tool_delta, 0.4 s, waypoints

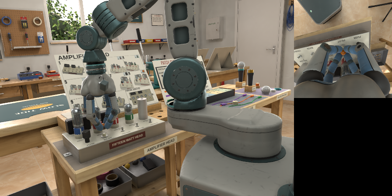R -155 216 645, 1 100 0, -93 1 37, 15, tips 0 -16 157, 17 0 158, 0 18 158, -17 0 157. Base. Camera 306, -1 22 98, 100 7 0

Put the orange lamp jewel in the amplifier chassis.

R500500509500500500486t500508496i487501494m500485493r512501494 B500500500
